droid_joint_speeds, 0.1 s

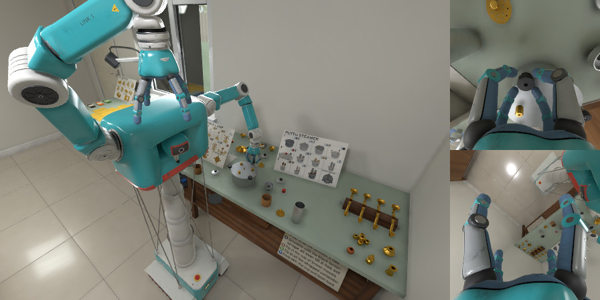R joints 150 55 -107 68 143 -115 -46, 365 -209 787, 0 0 -100, 0 100 0, 126, tips 0 -73 123, 72 0 123, 0 72 123, -72 0 123. L joints -7 95 -48 109 -107 37 40, 190 555 110, 0 0 -100, 96 28 0, 37, tips 0 25 123, 25 0 123, 0 -25 123, -26 0 123. Torso joints 600. Base. Camera 753 -483 970, -51 66 -55, 79 61 0

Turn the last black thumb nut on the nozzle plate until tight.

[0.00, 0.00, 0.00, 0.00, 0.00, 0.00, 0.00, 0.00, 0.000, 0.000, 0.000, 0.000, 0.000, 0.000, 0.000, 0.000, 0.000, 0.000, 0.000, 0.000, -0.20, -0.04, 0.25, 0.00, 0.03, 0.05, 2.13, 0.71, 0.000, 0.000, 0.000, 0.000, 0.000, 0.000, 0.000, 0.000, 0.000, 0.000, 0.000, 0.000, 0.000, 0.000, 0.000, 0.00]
